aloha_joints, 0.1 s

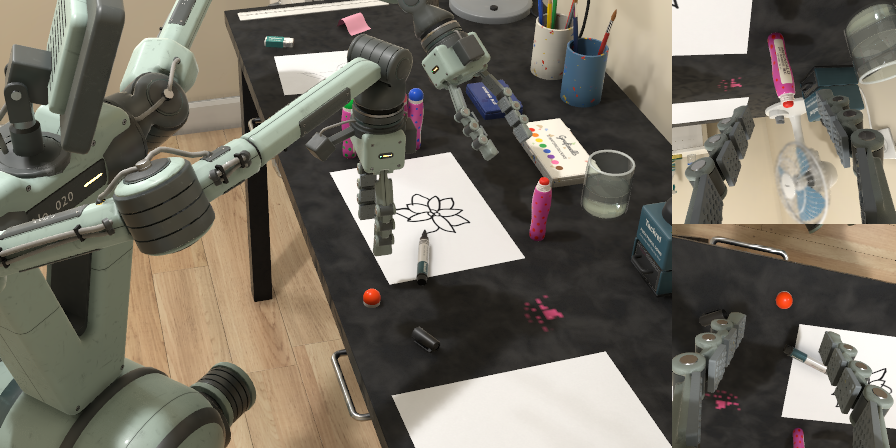R joints 116 -15 -90 66 -64 95 -142, 444 225 134, 0 0 -100, -69 72 0, 70. L joints 46 117 -49 108 136 -39 -38, 501 509 135, 74 -26 -62, 34 94 2, 60. Torso joints 178. Camera 1012 -818 1017, -41 69 -60, 86 52 0
[0.805, 2.048, -0.851, 1.879, 2.381, -0.680, -0.668, 0.52, 2.026, -0.258, -1.563, 1.150, -1.125, 1.653, -2.479, 0.61, 0.178]

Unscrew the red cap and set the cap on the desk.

done
